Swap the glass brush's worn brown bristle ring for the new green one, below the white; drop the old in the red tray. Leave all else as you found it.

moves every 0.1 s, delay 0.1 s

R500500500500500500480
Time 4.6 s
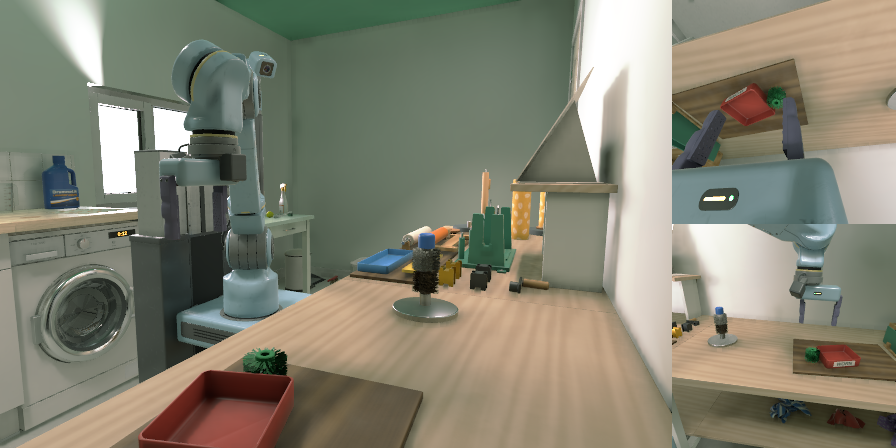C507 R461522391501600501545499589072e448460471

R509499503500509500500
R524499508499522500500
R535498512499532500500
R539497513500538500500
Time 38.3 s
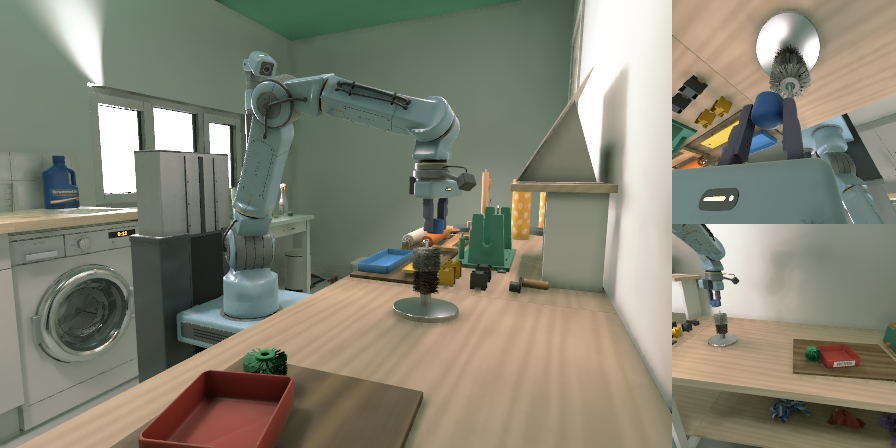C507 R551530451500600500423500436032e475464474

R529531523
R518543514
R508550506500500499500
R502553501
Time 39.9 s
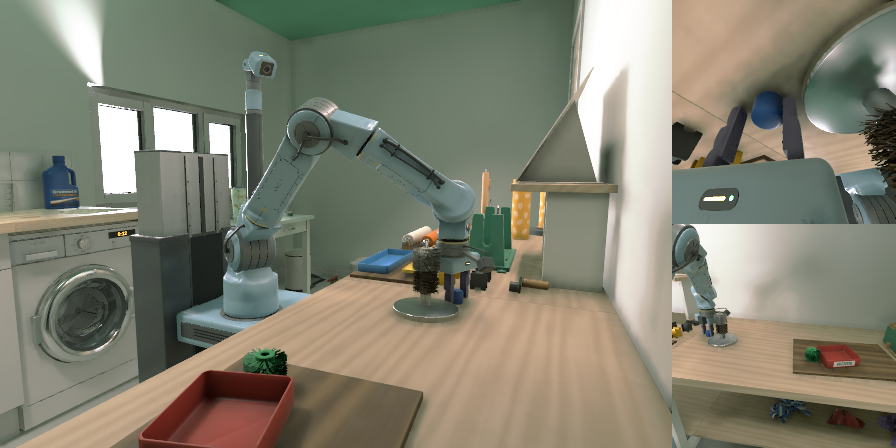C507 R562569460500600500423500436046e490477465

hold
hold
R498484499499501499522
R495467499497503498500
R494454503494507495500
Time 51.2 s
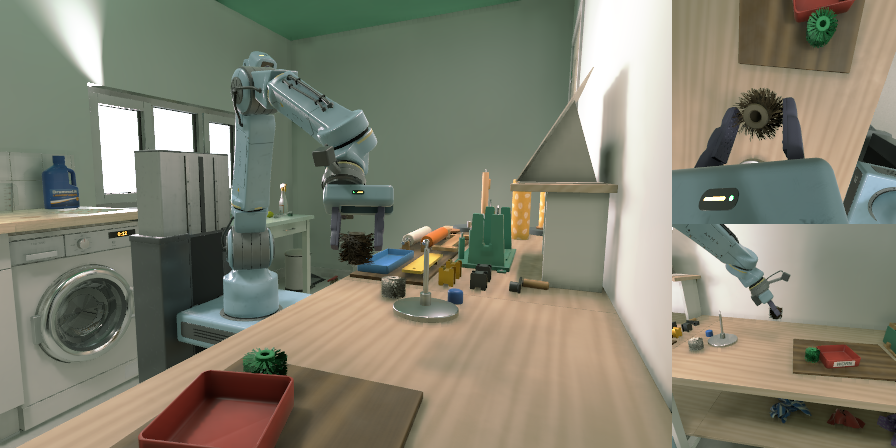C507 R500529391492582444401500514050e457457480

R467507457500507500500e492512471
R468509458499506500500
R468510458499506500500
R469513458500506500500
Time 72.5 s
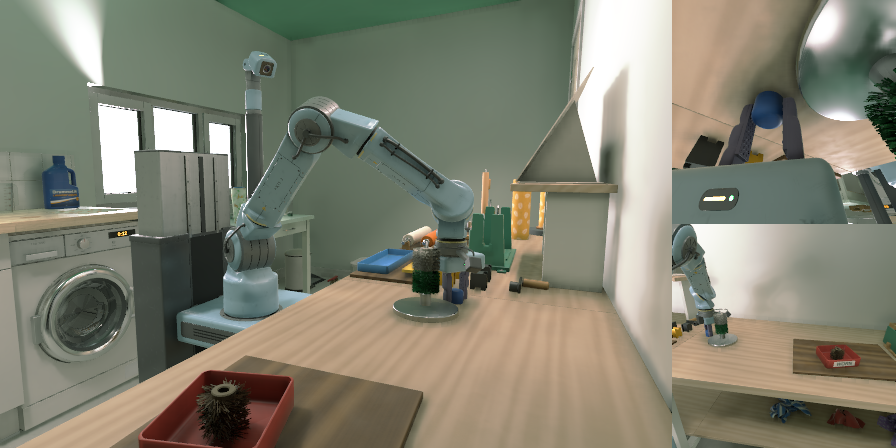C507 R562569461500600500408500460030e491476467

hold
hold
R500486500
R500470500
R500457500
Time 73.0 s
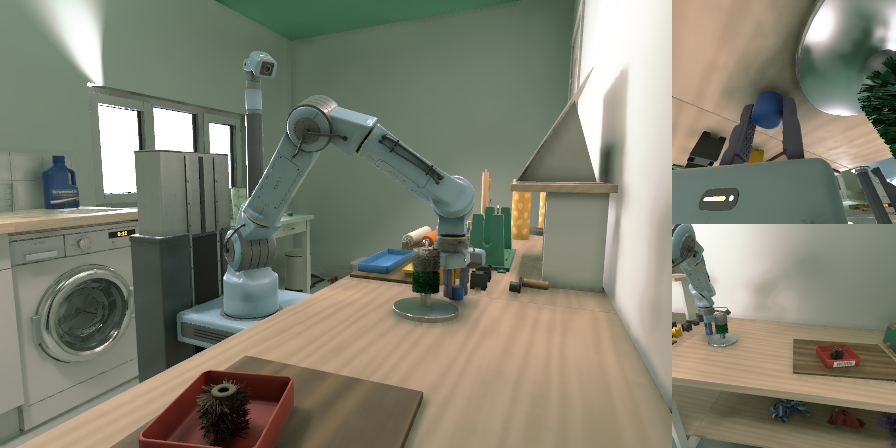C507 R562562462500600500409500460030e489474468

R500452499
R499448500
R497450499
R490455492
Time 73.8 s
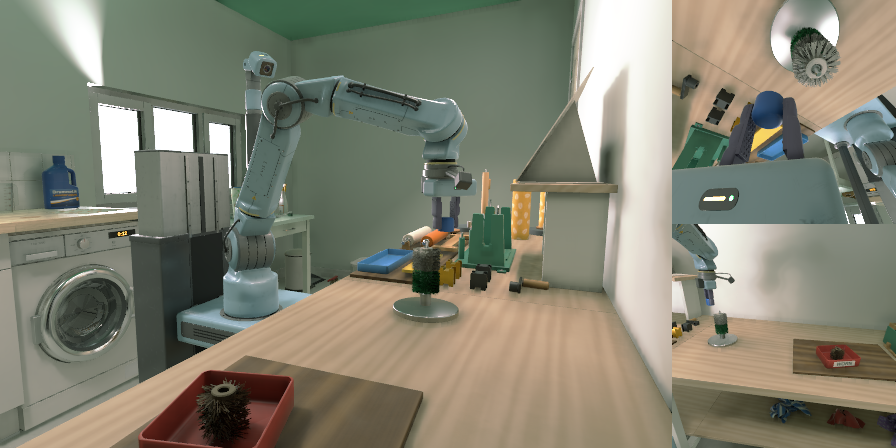C507 R549529451500600500409500460030e473462477

R475501480
R487501490
R495500497
hold
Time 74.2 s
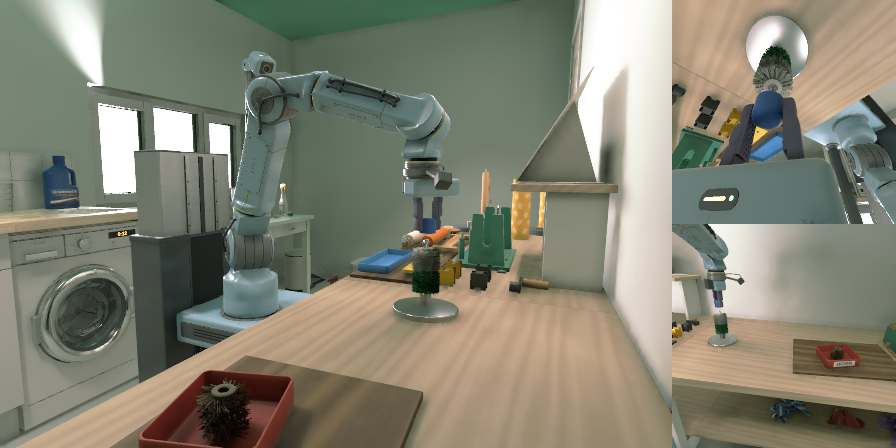C507 R543529446500600500409500460030e468461477

hold
R500506500
R500511500
R500511500
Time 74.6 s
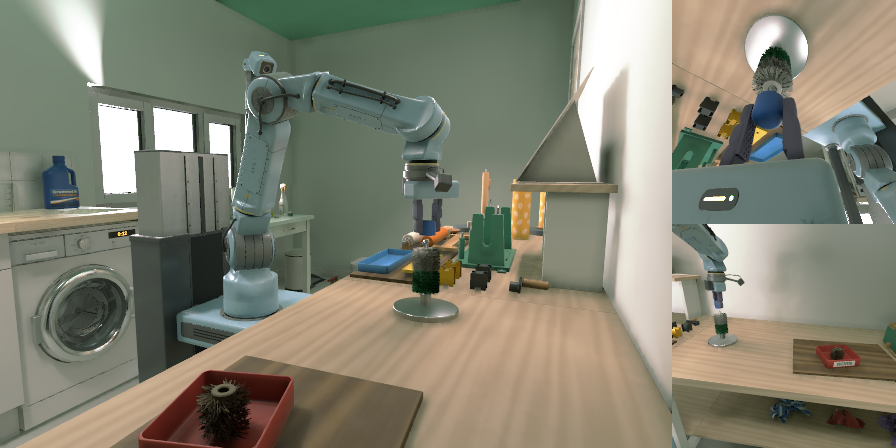C507 R542532446500600500409500460030e468461476

R500507500500499500500
R501505499500492500500
R501505498500485500500
R501505497500483500500
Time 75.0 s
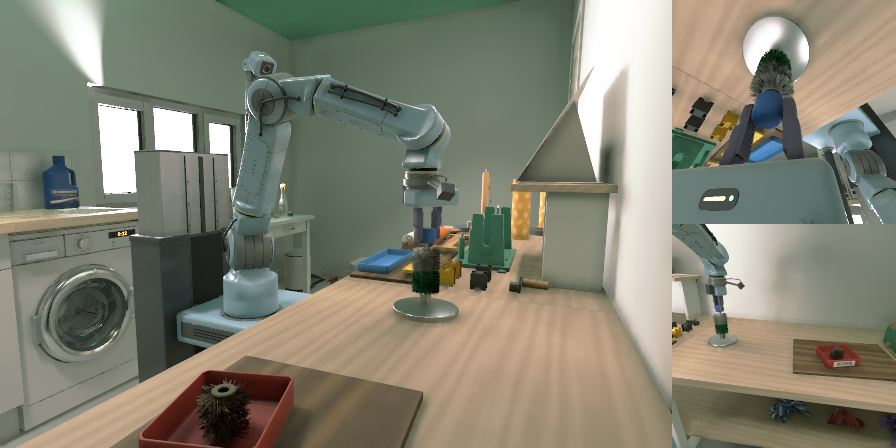C507 R543534445500600500414500449030e469462474

R501504498500484500500e499505491
R501503499500490500500
hold
hold
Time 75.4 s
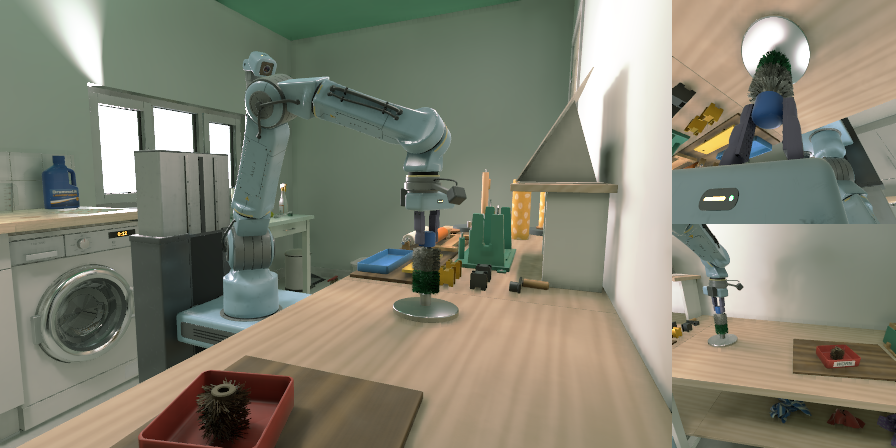C507 R543535445500600500422500437030e468463472

R499501502500521500500
R498501505500543500500
R498501506500551500500
R500501507500550500500
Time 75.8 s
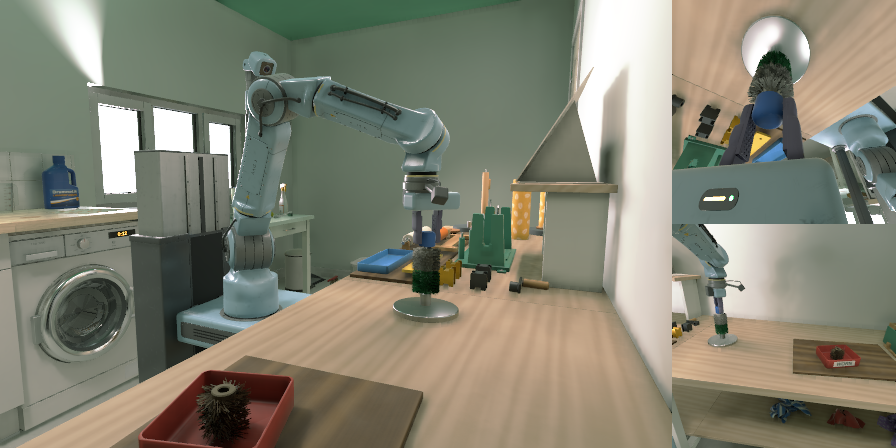C507 R542535446500600500403500474030e469462475

R501501507500551500500
R502501507500551500500
R503501506500551499500
R504501505500551499500
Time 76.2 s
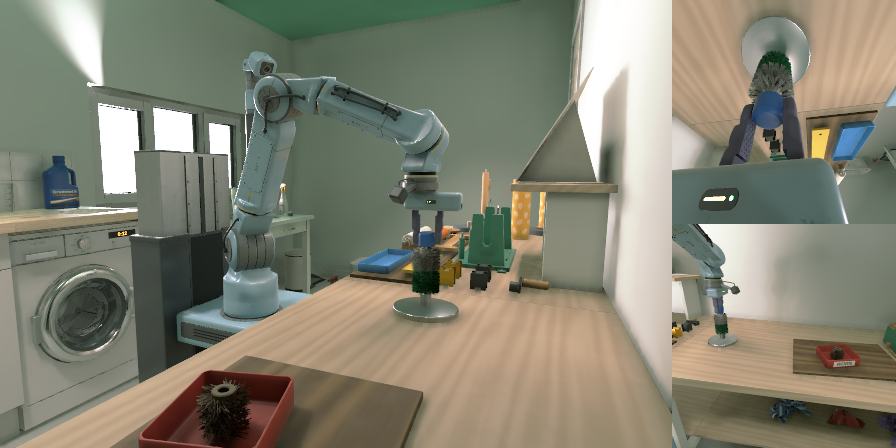C507 R543536449500600500418500558030e472460482

R505501505500551499500
R506501504500552499500
R507501502500552499500
R507501501500552500500
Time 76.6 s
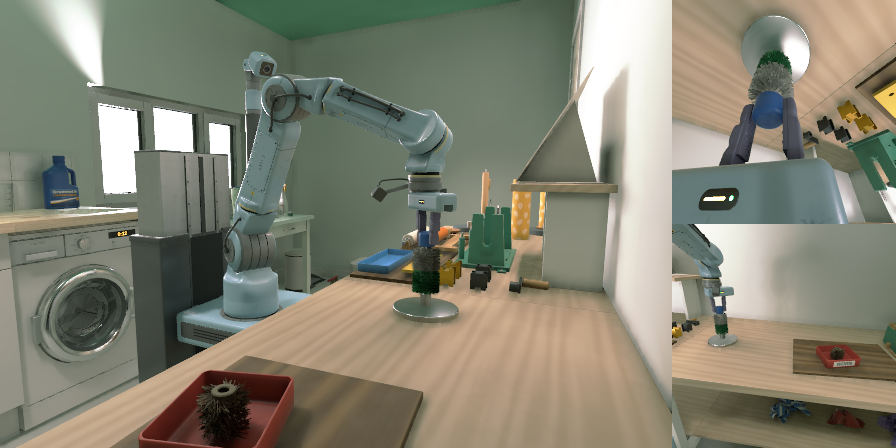C507 R546536451500600501483499599030e475460485

R507501500500551500500
R507501498499552500500
R506501497499552500500
R505501496499552500500e507502501
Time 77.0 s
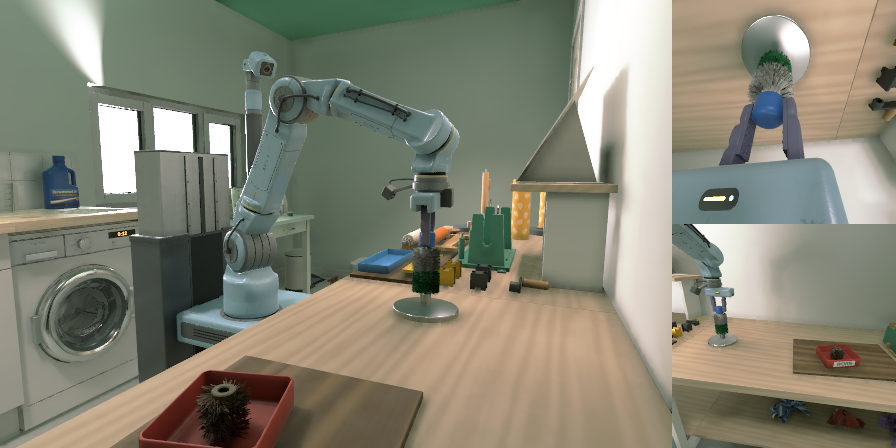C507 R548536450500600501557500582030e480460488

R505501495499553500500
R503501494500554500500
R502501494500554500500
R501501493500554500500
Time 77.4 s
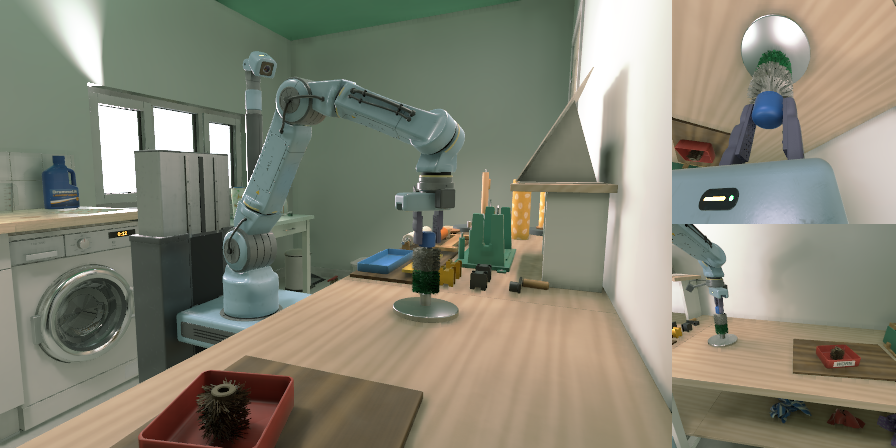C507 R550536448500600500599500514030e483461489

R499501493500553500500
R498501494499554500500
R497501494499554500500
R496501495500553499500
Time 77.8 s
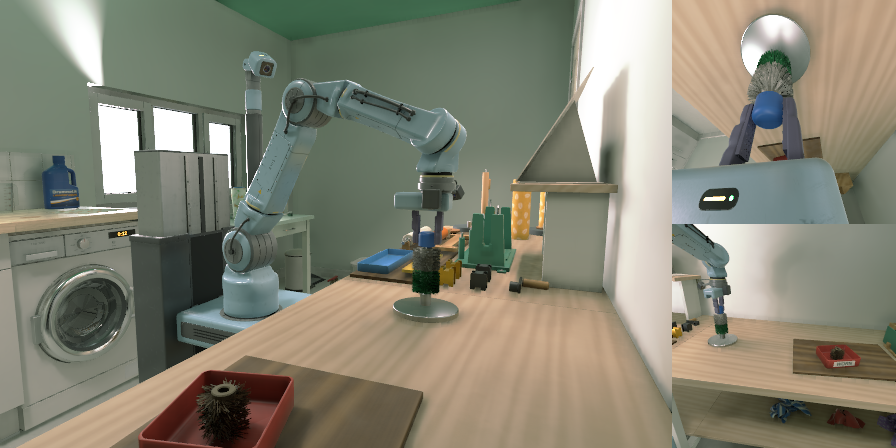C507 R549536445499600500578501437030e486462491

R495501496500554499500
R494501497500554500500
R493501499500553500500
R493501500499553500500
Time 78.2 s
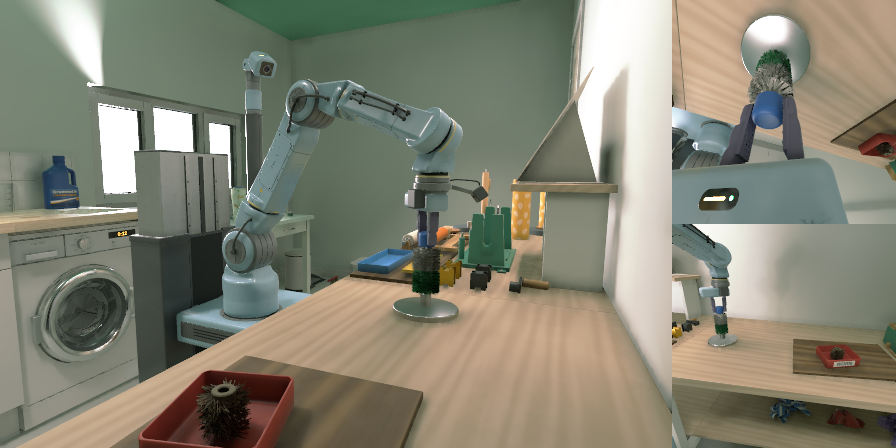C507 R547536443500600501516501401030e487462494

R493501502499553500500
R494501503499553500500
R494501504499553500500
R495501505499552500500
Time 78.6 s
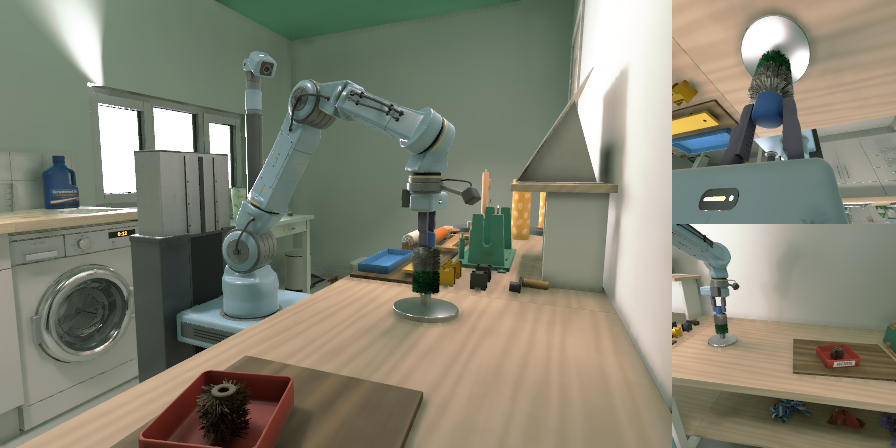C507 R543536444500600501432500427030e488461500

R497501504500536500500e500499506
R499501502500514500500
hold
hold
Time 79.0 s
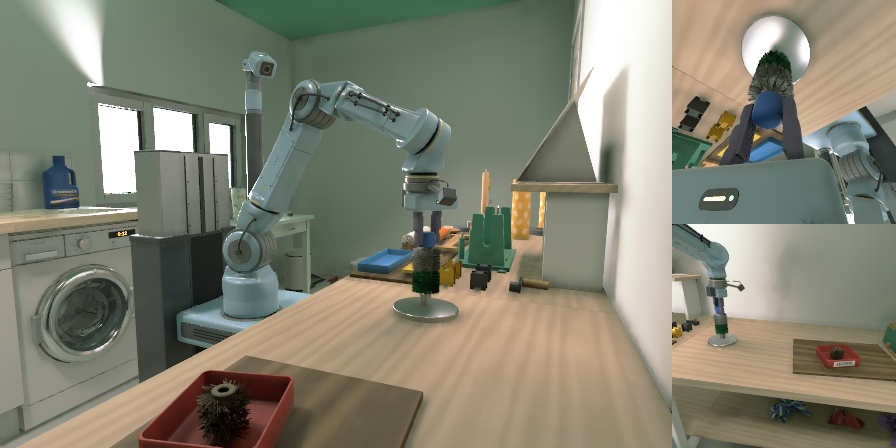C507 R543536446500600501412500452030e488460502

R500501500500500500512
hold
hold
hold
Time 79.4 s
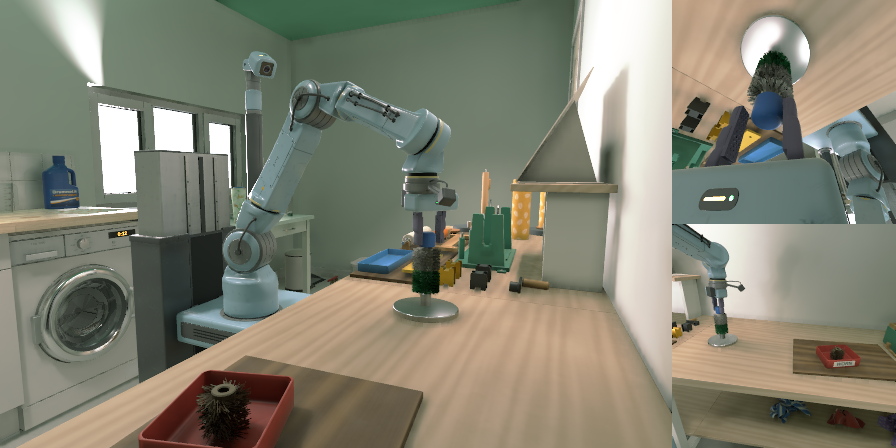C507 R543536445500600501412500453042e488461501

R500500500500498500500
R499500498500494500500
R499500496500485500500
R502500494500468500500
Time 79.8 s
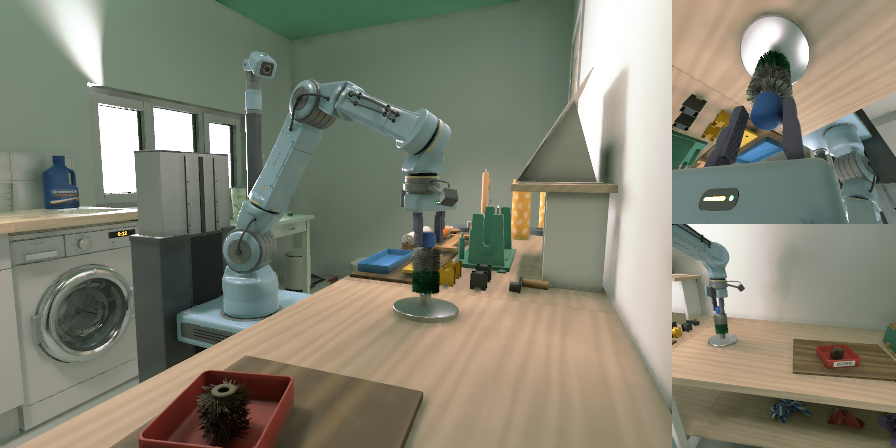C507 R542536445500600501416500446042e488460501

R505500494499454500500
R507500494500448500500
R508500496500448501500
R509500498500447500500
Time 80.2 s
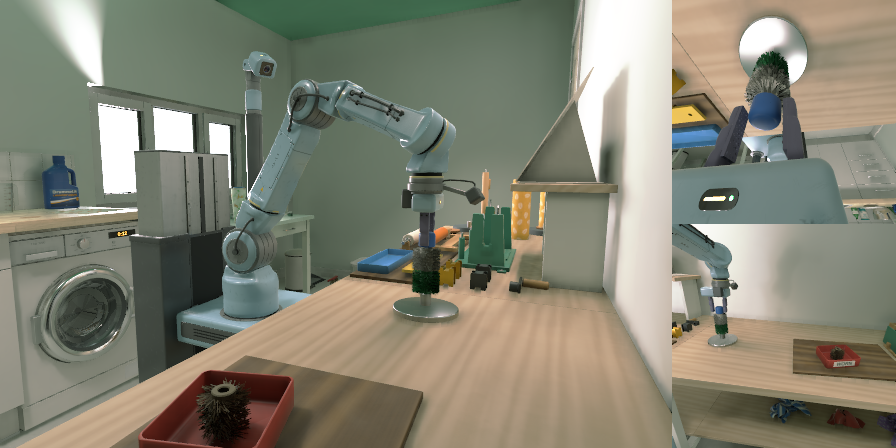C507 R545536442500600500479500402042e488461496

R509500501500446500500
R509500502500445500500
R509500504500445501500
R507500505500446501500
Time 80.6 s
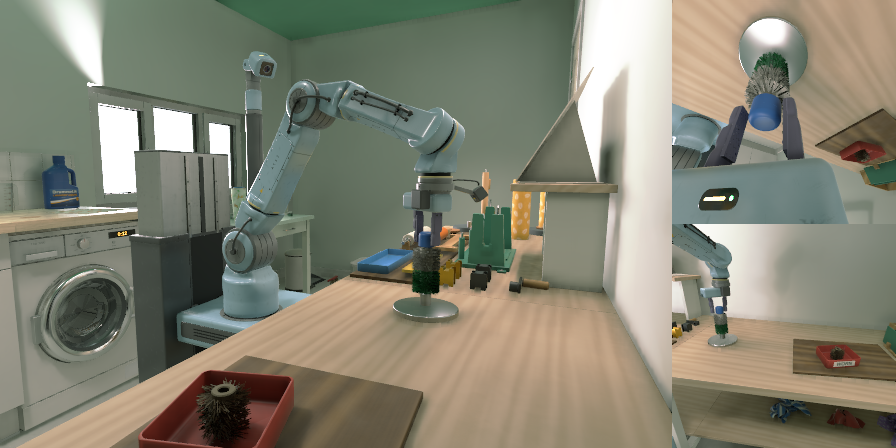C507 R549536443500600500550500413042e487462493

R506500507500445500500
R505500508500445500500e493499492
R502499509500446500500
R500500509500445500500
